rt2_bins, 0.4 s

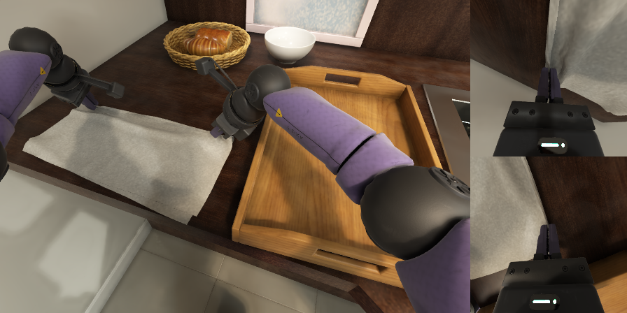R 460 185 23, 21 56 -80, 97 -25 7, 2. L 450 502 21, 38 24 -90, -92 0 -39, 2. Camera 132 30 350, 62 22 -75, 34 -94 0

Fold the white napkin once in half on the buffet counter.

0 130 130 161 112 115 129 250 129 129 161 123 122 127 255
